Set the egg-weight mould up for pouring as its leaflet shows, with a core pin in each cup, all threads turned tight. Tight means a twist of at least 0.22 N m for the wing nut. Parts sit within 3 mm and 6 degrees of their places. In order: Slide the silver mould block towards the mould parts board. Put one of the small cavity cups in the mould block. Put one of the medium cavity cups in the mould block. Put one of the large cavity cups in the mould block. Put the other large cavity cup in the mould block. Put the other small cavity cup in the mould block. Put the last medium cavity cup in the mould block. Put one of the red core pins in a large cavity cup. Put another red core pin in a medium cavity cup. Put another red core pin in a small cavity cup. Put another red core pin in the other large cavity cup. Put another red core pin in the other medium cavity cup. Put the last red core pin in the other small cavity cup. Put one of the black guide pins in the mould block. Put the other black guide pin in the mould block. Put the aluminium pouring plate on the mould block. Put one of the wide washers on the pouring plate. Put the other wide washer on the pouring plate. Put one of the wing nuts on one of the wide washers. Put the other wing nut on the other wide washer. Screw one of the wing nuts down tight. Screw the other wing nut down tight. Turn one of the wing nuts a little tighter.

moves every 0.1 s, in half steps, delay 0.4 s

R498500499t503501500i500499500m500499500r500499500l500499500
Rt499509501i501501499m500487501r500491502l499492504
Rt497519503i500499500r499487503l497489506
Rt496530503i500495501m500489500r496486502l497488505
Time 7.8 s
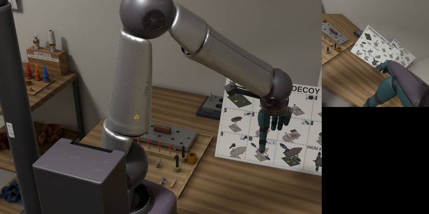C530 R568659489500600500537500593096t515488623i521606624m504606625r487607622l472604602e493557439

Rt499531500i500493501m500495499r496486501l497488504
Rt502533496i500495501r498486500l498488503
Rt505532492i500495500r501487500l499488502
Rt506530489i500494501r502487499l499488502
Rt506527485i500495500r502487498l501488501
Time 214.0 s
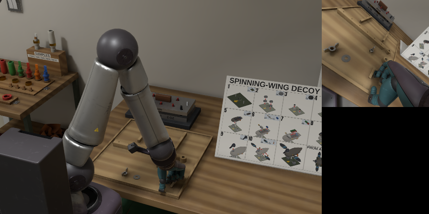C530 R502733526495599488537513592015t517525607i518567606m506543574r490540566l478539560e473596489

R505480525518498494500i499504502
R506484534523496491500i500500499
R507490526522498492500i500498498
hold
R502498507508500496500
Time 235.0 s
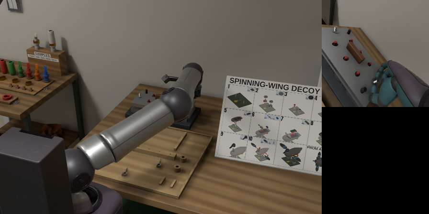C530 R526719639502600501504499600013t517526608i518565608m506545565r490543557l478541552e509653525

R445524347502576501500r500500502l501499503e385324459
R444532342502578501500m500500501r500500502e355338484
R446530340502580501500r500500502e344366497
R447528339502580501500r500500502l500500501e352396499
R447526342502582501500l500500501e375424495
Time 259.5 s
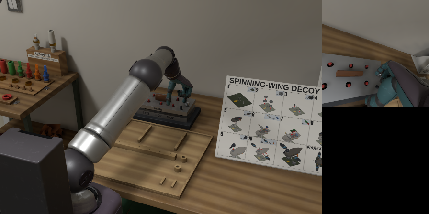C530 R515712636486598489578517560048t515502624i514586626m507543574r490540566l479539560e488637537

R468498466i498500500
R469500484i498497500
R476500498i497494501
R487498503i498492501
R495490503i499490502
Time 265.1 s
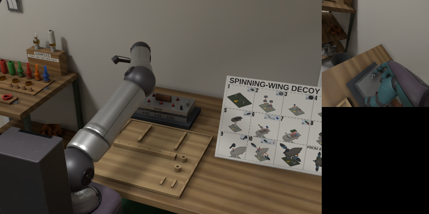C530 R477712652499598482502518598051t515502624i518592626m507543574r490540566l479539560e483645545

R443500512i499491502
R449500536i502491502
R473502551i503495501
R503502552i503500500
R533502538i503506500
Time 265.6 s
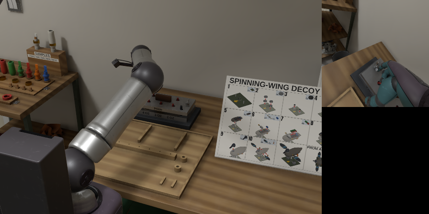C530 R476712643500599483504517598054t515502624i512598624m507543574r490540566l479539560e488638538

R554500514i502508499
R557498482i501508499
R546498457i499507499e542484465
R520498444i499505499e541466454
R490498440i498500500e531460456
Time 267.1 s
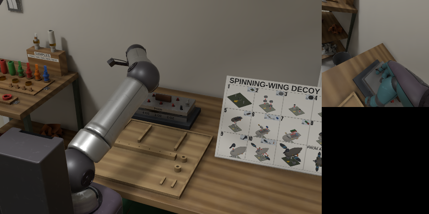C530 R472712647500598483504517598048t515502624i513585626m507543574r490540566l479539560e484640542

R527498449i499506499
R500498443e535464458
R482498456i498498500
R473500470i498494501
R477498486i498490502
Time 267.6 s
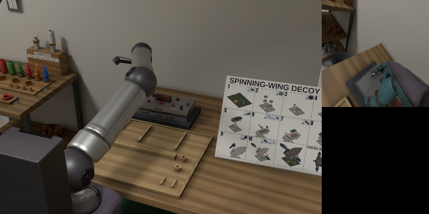C530 R478712651499598482502518598052t515502624i518594625m507543574r490540566l479539560e484645544

R484498494i499487503
R488490495i501484503
R491480495i503483503
R492466494i504482503
R492456494i504483502
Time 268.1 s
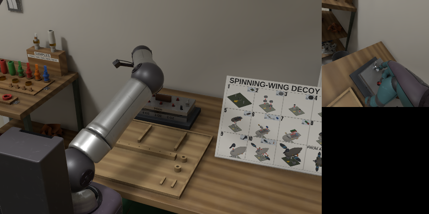C530 R477712644500599483503517598057t515502624i513603623m507543574r490540566l479539560e488639539

R491462495i504485502
Ri504490501
Ri501502500
Ri499509499
Ri499510499
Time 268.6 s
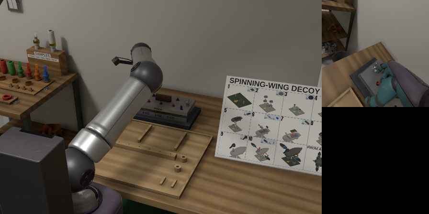C530 R477709644500598482504518598050t515502624i513591625m507543574r490540566l479539560e487638538

hold
hold
hold
R499496507506480492500t501505497i500492492
R497494516512458486500t501512489i500488484
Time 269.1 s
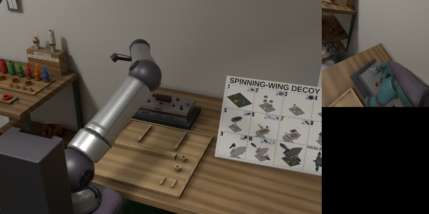C530 R476706644500598482503518598050t515502624i515590626m507543574r490540566l479539560e487637538

R495492525517440480500t501513483i501488483
R495494527521434478500t500510486i501491490
R497494529522432479500t500509492i501490497
R498498527525432482500t500509498i501488500e530548501
R498502527527432483500t501511499i501489500e534556500
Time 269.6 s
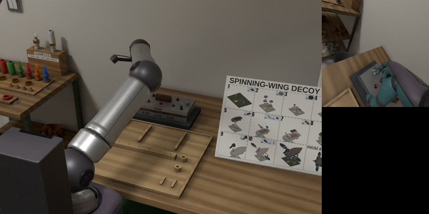C530 R476706646505599486492515599036t516511617i515580614m507543574r490540566l479539560e487637538

R500506526527432486500t501508500i501495500
R501508527530432489500t501505500i500497500
R501512527530430492500t500501500i500499500
R504514527531430494500t500496499i501496499r500500499l500500499
R504518524529434496500t500499500i500499500r500500501l501500500
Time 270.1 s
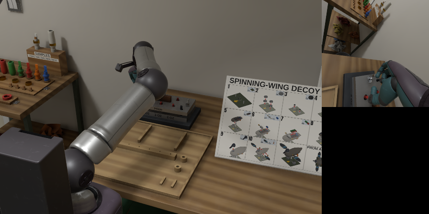C530 R476706652520598507450504586012t517527606i518564608m507543574r490540566l479539560e491644539

R503530518523452498500t500501500i500499500r500500501l501500500
R501542508t500504499i500498499m500500499r500500499l500500499
R500548503t500501500i500500499m500500501r500500499l499500500
R500546500503504500500t500502500i500502500r499500500
R501532498500530500500r500500501l500500501e514496483
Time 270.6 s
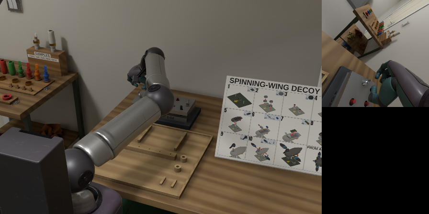C530 R476708659515593535417493555010t517528606i518561608m507543574r490540566l479539559e496659540

R500520497500558500500t500501500
R500508497500576500500
R500502497500584500500
R500502497502586501500t501500500i499499501
R501502496502586501500i499501501
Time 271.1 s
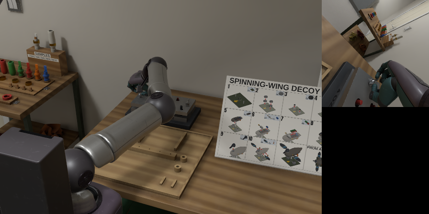C530 R476716660515591538416492554007t517531606i518563607m507543574r490540566l478539560e497666541

R501502496502586501500t502503499i500498500m500500499r500500499l501500499e359384539
R503500497502588501500t503505498i501497499m500500497r500500497l501500497
R503498497501592498500i501496499
R503496497501594498500t503506498i500495499m500500497r500500497l501500497e369486548
R503494497503596497500i500495499m500500497r500500497l501500497
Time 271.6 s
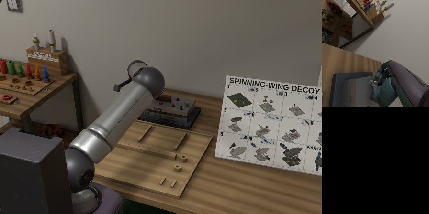C530 R476717660533591524457492590008t515531606i518564607m507543575r490540566l478539560e489644540

R503496497503596497500m500500497r500500497
R504496495501588498500m500500497r500500497l500500498
R502496494501576498500m500500497r500500497l500500498
R502496494500554500500t504505498i500496499m500500497l500501498
Rm500500497r500501498
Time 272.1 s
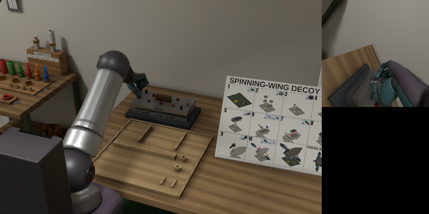C530 R476717659541591501516492598007t514532606i518563607m507543570r490540561l480539555e463634549

Ri500497499m500500497l500501499
Rt505504498m500501498r499501499l500501499
Rr499502499
Rl500501500
Rt505505498
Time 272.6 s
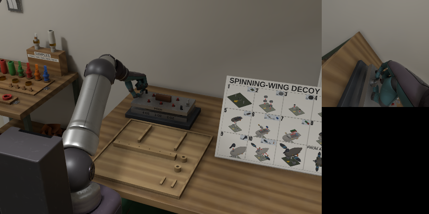C530 R476717658538591485553491584007t513531606i519563607m507543565r491540558l479540552e451643556

hold
Ri500496499r500501499l500500499
R504494495501492498500t505504498i500497499m500500501r500500501l500500501
R504494495501478498500t504501499i499499500m500499506r500499504
R504488495500468500500t504498500i499501501m500498508r500497506l501498506
R504480495500462500500m500499508r500499507l500499504
R502470494500466500500t504498500i499501501m499501505
R501464496502474501500r500500502l500500502e529468477
R519466490499476504500t502499500i499500500r500500502
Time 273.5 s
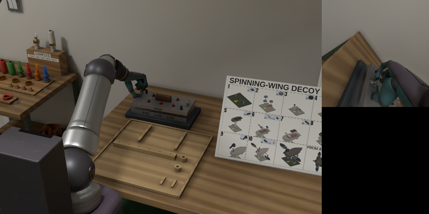C530 R476717658539591486551491586007t514531606i519564607m507544565r490542558l478541552e451642556

R541476482496472507500t500499500m500500501
R582486467493462512500t499500500l500500501
R619492451489448517500
R646492440486440517500e676508417
R662488434485432518500
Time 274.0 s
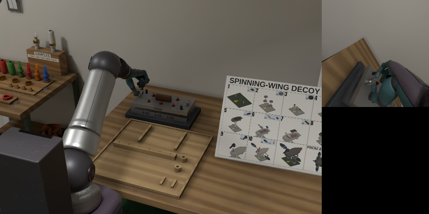C530 R477713658541591494533491594011t518529606i518565608m506544574r490540565l478540558e457634551

R666484435483430517500l501499501
R667484436482430516500
R648494444483436514500
R618508452485444511500
R575522466489460507500
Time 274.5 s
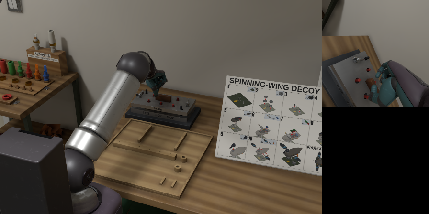C530 R498711650534594498501502600011t518529606i517566608m506543574r490540566l478540559e482633539

R539530481
R513532490
R503532497497500500500
R500524497500522500500
R500516497500548500500e494478501
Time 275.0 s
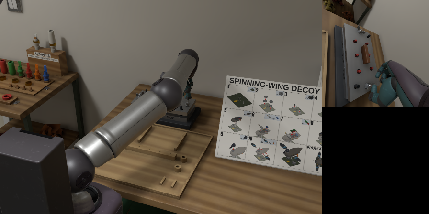C530 R525711640526597499461511592011t517529606i517566608m506543574r490540566l479539560e502650531

R500506497500572500500
R500500497500584500500
R503500497501588498500i500499500
R503500497501590498500
R504498495501590498500t503501499
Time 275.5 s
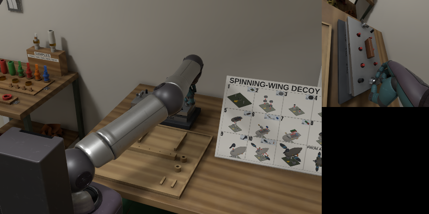C530 R527717639525597496466512593011t517529606i517566608m506543574r490540566l479539560e503652531

R504498495500592500500i499498500
R504498495500584500500t504502499
R504498495501574498500t503503499m500500499r500500499e454512543
R502498494501554498500t503506498i500496499m500500497r500500497l500500498
Rl501500497
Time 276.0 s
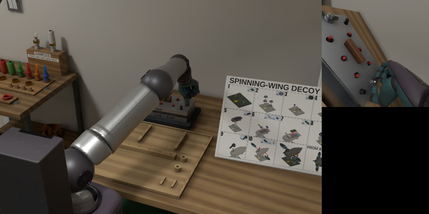C530 R526717638519597483521512597012t515528607i518566607m506544574r490540566l479539560e494642535

Rm500500497r500500497
Rm500500497r500500497l501501497
Rt504505498m500500497r500500497
hold
Rm500500497r500500497l500500498
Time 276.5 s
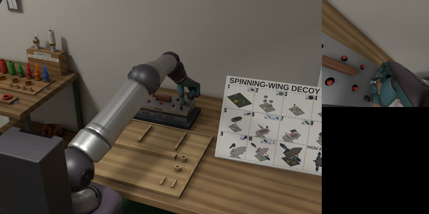C530 R526717638510597477561512579012t514528607i518566607m506544572r490540564l479539558e486642542

hold
Rm500500497r500501497l500500498
R502498494499520502500
R502498494499544502500m500501498l500501499
R504498493500562500500r500501499
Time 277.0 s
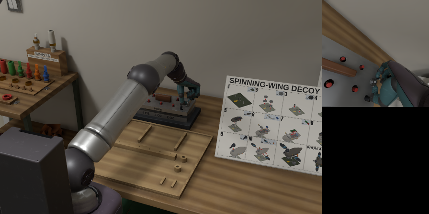C530 R526717638510597477562512577011t514528606i518566607m506544568r490540560l479540554e485642542

R504498493500564500500
R504498493500550500500r499501499l500501500
hold
R502498491
hold
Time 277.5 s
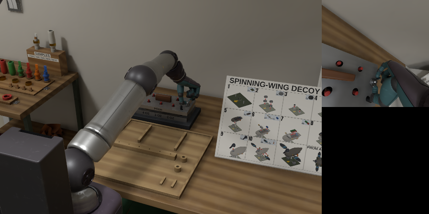C530 R526717638506597476574512566012t514528607i518566607m506545564r490541557l479541552e482645546

hold
hold
R502496491497490500500
R504494493497476500500t504500500i499501500m500499503r500500502l500500501
R504488493499466502500t503494501i498508500m500500506r500499504l501497503
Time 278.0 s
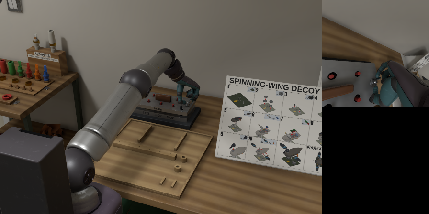C530 R526717638501597475586512550012t513528607i518566607m506545564r490542557l478542552e479650549

R502480494500464500500t502490501i498511500m500500506r501498508l501498506
R501470496500470500500t501489500i498511500m500500506l500499503
R498464499500476500500i499506500m500499505l500500502
R496450499t501498499i500502500r500500502l500500502
R497434495502492501500
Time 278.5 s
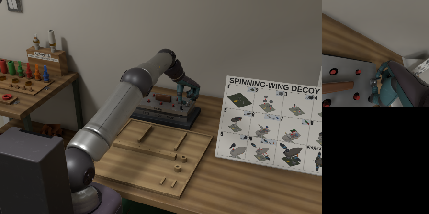C530 R526717638504597475581512558014t515527607i518567607m506544567r490542559l478541553e480647548

R489414475507498504500i500499500
R480398452516500506500l501500501e513396425
R466390425528502507500e513360384
R457394405535502511500l500500501
R456414406535502511500
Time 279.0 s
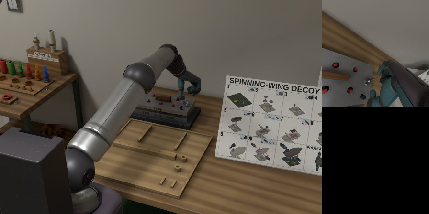C530 R526709638508597475571512569029t516517607i516578607m506543574r490540566l478539558e482641544

R461436421528502510500
R473464449518502507500
R486482473
hold
hold
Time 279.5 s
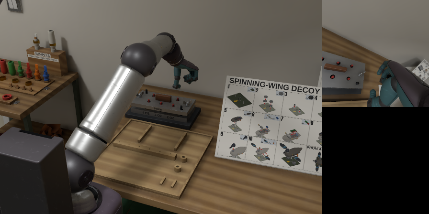C530 R521690626503600492571503570028t516517607i516577607m506543574r490540566l479539560e483616523

hold
hold
hold
hold
hold
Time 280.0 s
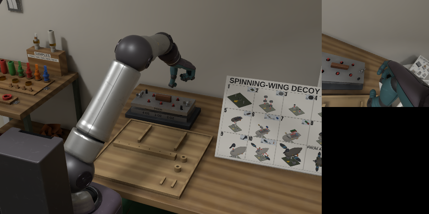C530 R517685620500600500572500569028t516517607i516577607m506543574r490540566l478539560e481609515

hold
hold
hold
hold
hold
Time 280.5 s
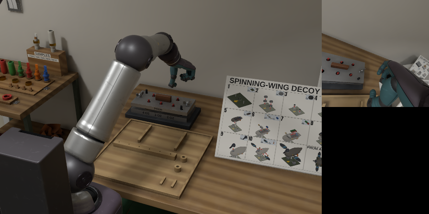C530 R517685620500600500572500569028t516517607i516577607m506543574r490540566l478539560e481609515

hold
hold
hold
hold
hold
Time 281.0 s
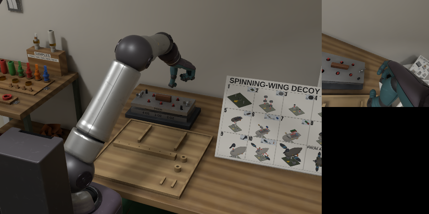C530 R517685620500600500572500569028t516517607i516577607m506543574r490540566l478539560e481609515

done
